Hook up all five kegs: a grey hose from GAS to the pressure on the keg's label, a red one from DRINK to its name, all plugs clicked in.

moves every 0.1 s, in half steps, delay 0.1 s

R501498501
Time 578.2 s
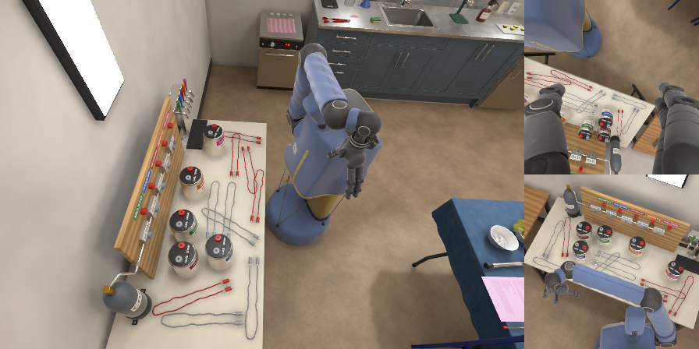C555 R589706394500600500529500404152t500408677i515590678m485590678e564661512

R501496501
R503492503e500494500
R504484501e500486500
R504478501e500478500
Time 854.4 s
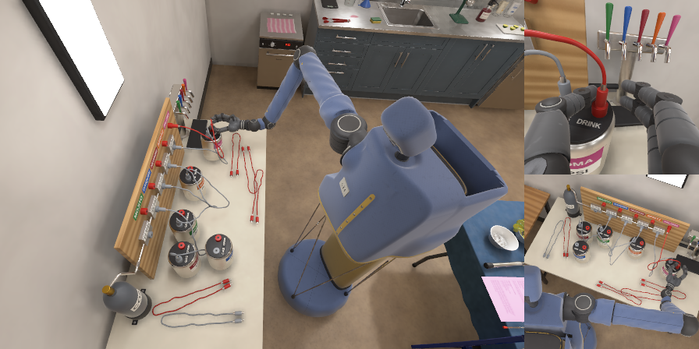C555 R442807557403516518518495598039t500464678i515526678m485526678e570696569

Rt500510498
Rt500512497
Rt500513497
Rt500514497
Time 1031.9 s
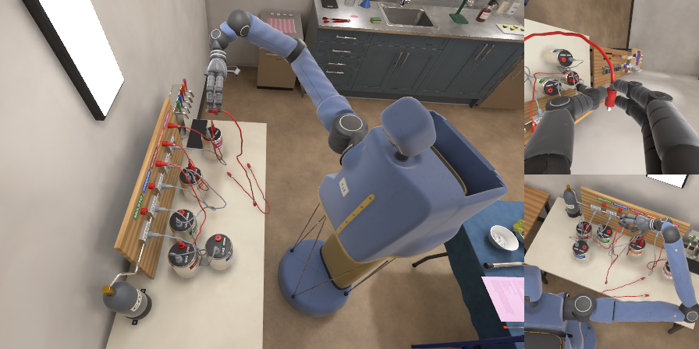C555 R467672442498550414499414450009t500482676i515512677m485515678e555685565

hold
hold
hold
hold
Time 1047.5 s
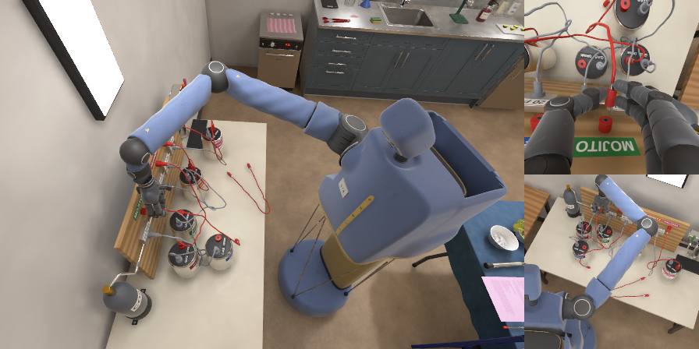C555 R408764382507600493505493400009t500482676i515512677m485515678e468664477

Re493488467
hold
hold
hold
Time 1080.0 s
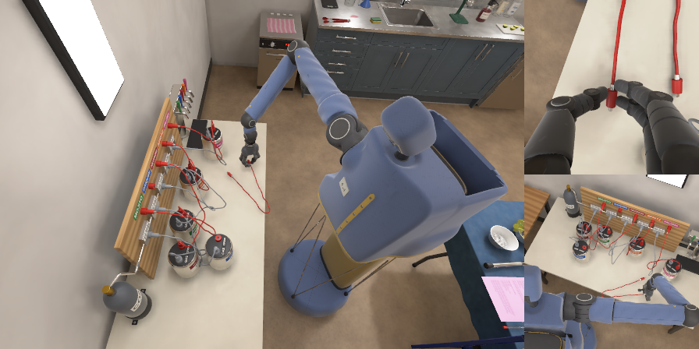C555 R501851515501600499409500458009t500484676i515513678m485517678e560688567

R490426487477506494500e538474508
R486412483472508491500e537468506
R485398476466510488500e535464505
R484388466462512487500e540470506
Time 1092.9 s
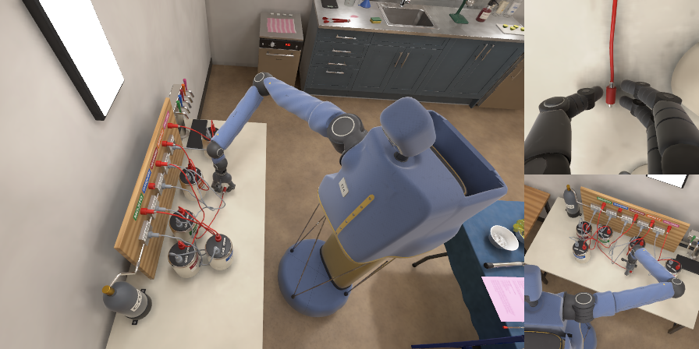C555 R462859467501600500401501517028t500474676i515524678m485524678e519720544

hold
hold
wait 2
R503496500
R501496501
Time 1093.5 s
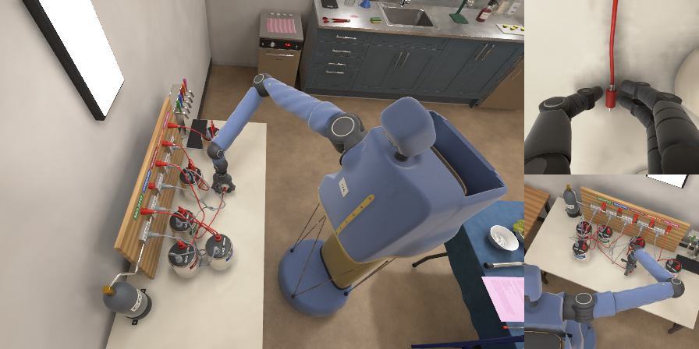C555 R462861467501600500401501516028t500474676i515524678m485524678e518721543

hold
R503496500
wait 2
R501498499t500504500i500495500m500496500
R501500499
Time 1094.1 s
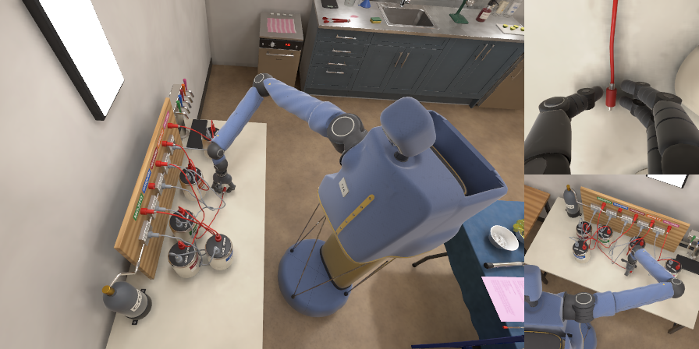C555 R462861467501600500401501516028t500474676i515524678m485524678e519721544

R501502499t500504500i500495500m500495500
R503504497t500504500i500495500m500495500
R504504499t500504500i500495500
Rt500504500i500495500m500496500
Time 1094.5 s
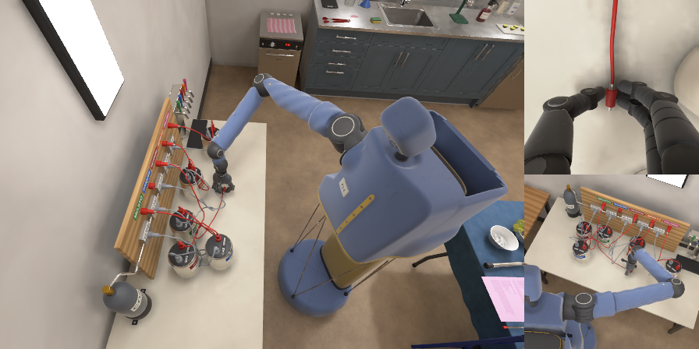C555 R462861467500600500401500517018t500479676i515519678m485520678e518721544

Rt500501500i500495500m500495500
Rt500499500i500495500m500501500
Ri500495500m500501500
Rt500505499i500497499m500496499
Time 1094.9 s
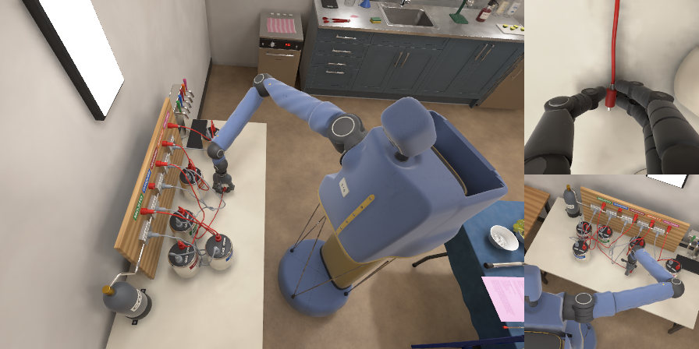C555 R462861467500600500401500516014t500480676i515514678m485518678e518721543

R504502499t500515494i500491496m500489496
R504500499t500524490i500484493m500482493
R503498500t500525488i500482491m500480492
R504494499
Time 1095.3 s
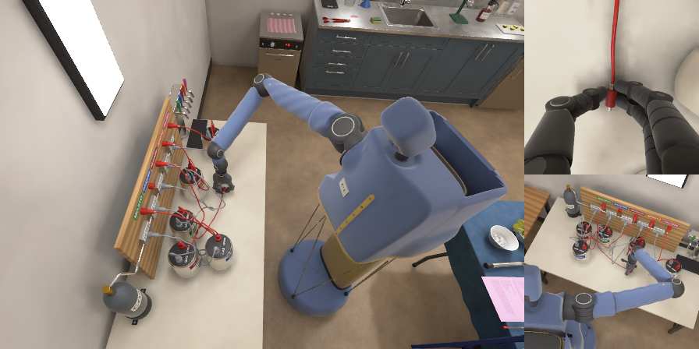C555 R462861467500600500401501516010t500483676i515513678m485517677e518721543

R504482499
R501468499i500482492
R501452499
R501444499
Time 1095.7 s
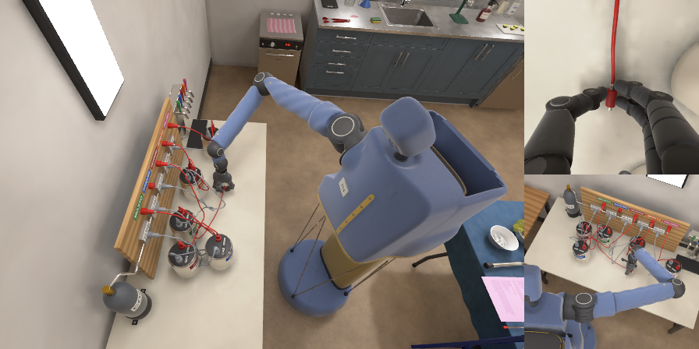C555 R462857467500600500401501516009t500483676i515513677m485517678e519720544

R501460499
R501482499
R501496499
hold
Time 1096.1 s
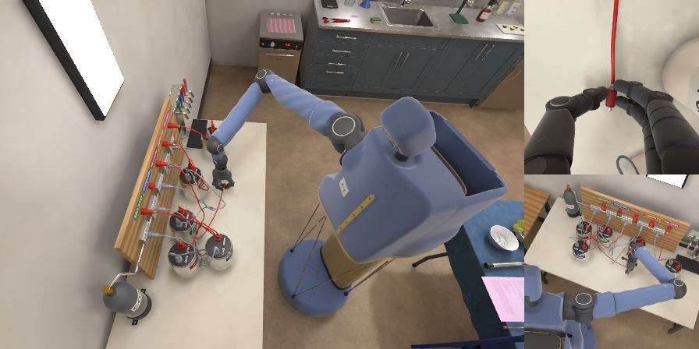C555 R462851467500600500401500516009t500483676i515513677m485517678e520717546

hold
hold
R523492495500494500500
R545486489499488499500e513484513
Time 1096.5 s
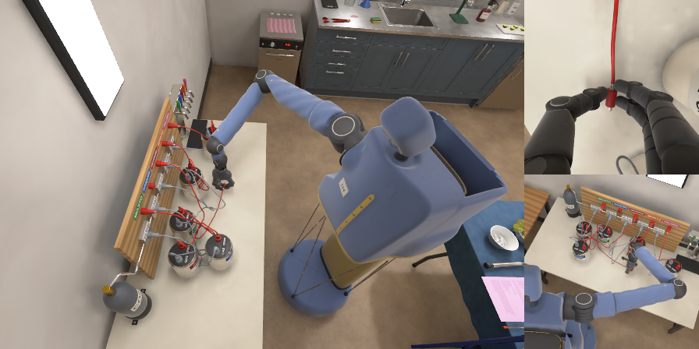C555 R462851467501600500401501516009t500483676i515513677m485517677e520717546

R567480483497480497500
R578476474496476496500
R590474460496472496500
R596468446496470496500
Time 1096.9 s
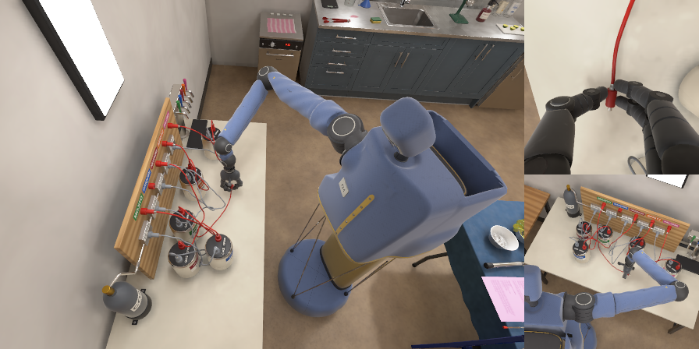C555 R477847463503600498400503501009t500483676i515513677m485517677e524714549

R592460436494468494500
R586452431493468493500
R570440426494468494500
R554426423493468496500
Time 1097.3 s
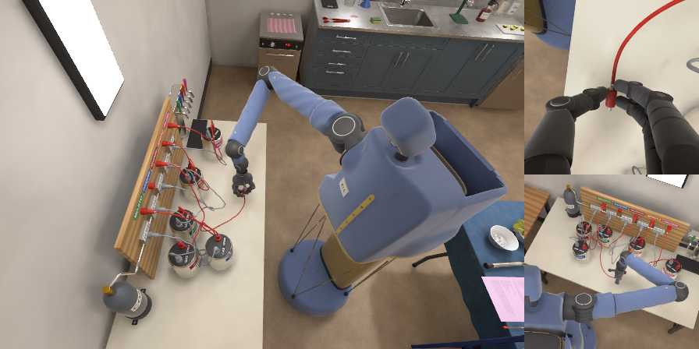C555 R496838449506600495403505477009t500483676i515513677m485517677e524714549

R532412424493470496500e464490477
R520404428494472497500e458484474
R505400431494472497500e451484464
R498402435496474496500
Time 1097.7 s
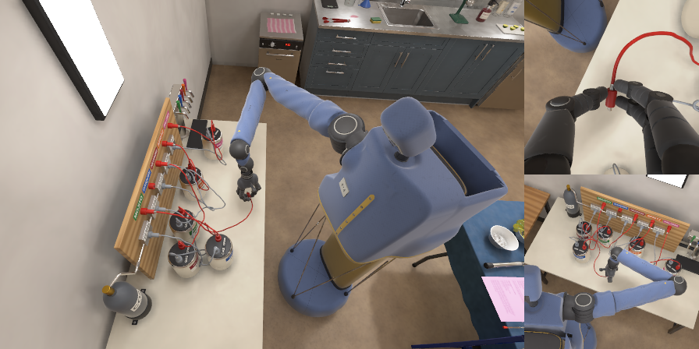C555 R502820434509599492410504456009t500483676i515513677m485517677e516713544

R491412445497476497500
R488424456497480500500
R484430460497484500500e466462477
R479430461497482500500e464446474
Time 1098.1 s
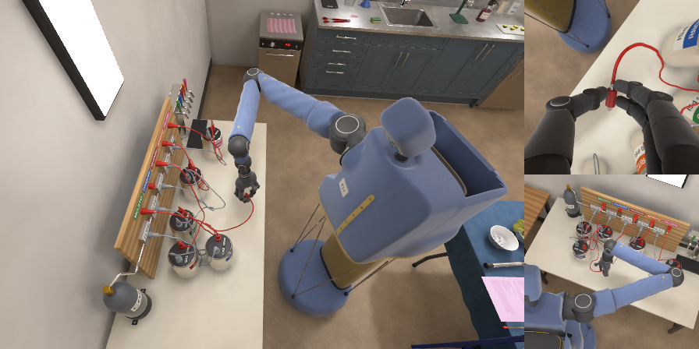C555 R500804424511599491418504443009t500483676i515513677m485517677e506710536

R472426463497480500500e468436478
R465426467497480500500e471434478
R452422471497478503500e476434481
R437420475496476504500e485432484
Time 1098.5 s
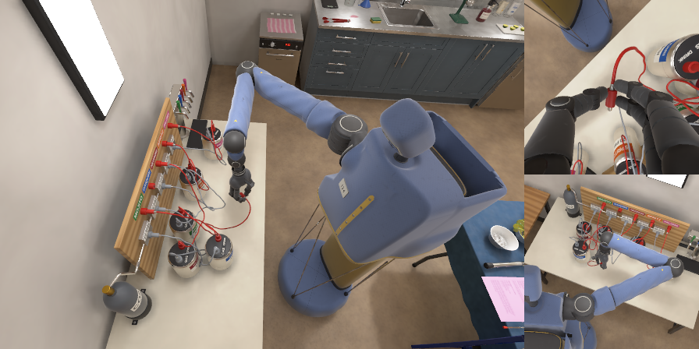C555 R493787416511599491428502431009t500483676i515513677m485517677e498697530

R424420479496474504500e486430483
R415426485497474506500e488434481
R407430490497474506500e490438484
R402436494497474506500e490448481
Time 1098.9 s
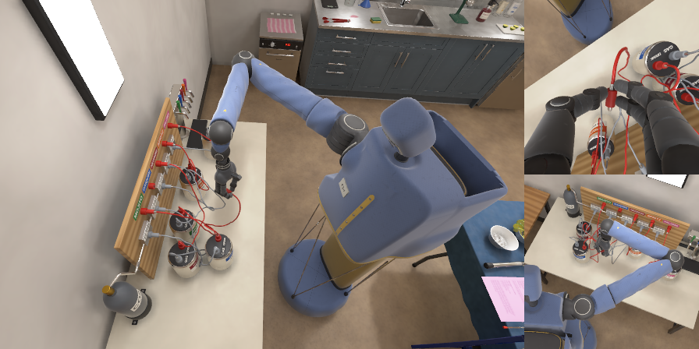C555 R476771412510599490442497418009t500483676i515513677m485517677e494682525

R395444498496472507500e492456483
R392454501497472508500e489462480
R388466505497474508500e486472477
R388476505497474508500e483478474
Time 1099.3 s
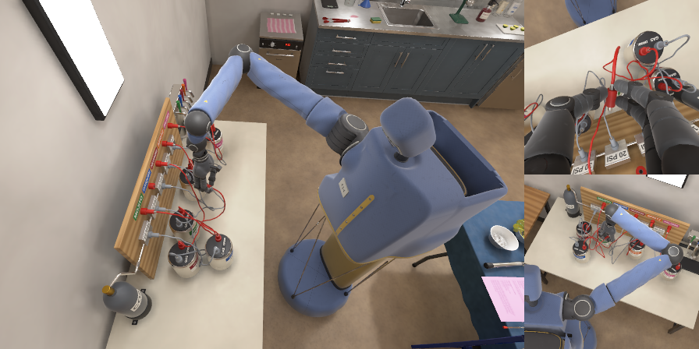C555 R456761412508599489458494410009t500483676i515513677m485517677e491671520

R388488508497472508500e485460470
R388496508497472508500e486432460
R395506507498474510500e488420453
R408512506498476510500e487440455
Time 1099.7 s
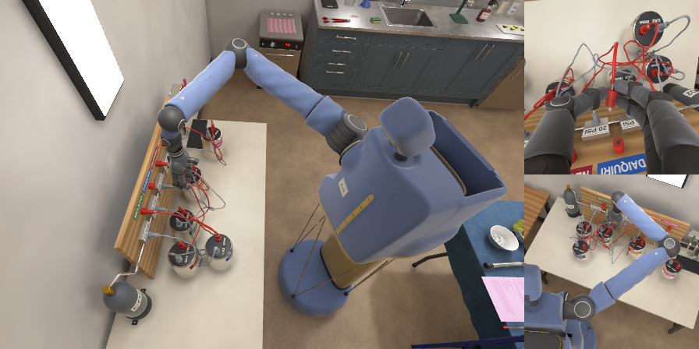C555 R428758414507599488480489403009t500483676i515513677m485517677e487661513

R422516506497478508500e484474463
R433520503497480508500
R449524502498484507500
R462520498498488507500
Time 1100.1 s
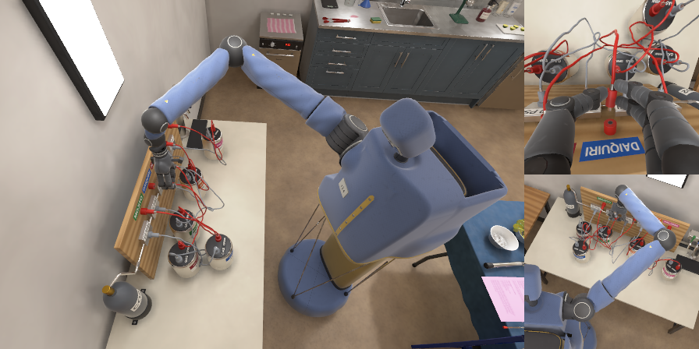C555 R411762415504599487496487401009t500483676i515513677m485517678e484653504

R482512498499494504500
hold
hold
hold
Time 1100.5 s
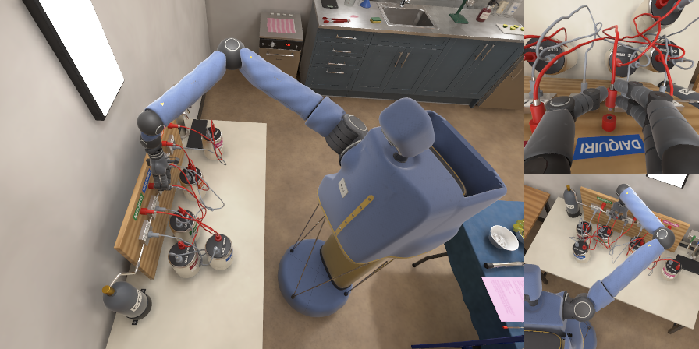C555 R407765415503599486501486401009t500483676i515513677m485517678e482655502

R503498497
hold
hold
R503498497
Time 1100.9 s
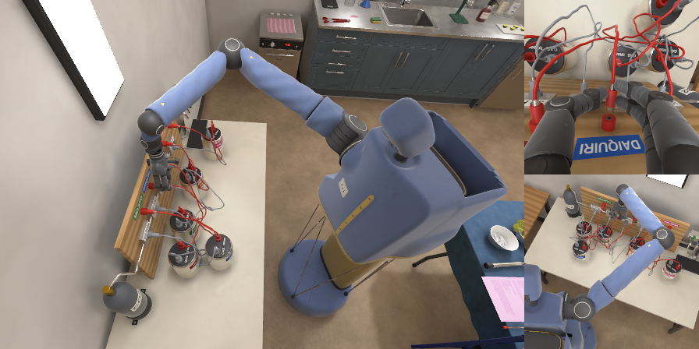C555 R407765415502599486500486401009t500483676i515513677m485517678e482655502

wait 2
R503496497
hold
R497496497
R487496498500498500500
R480496500
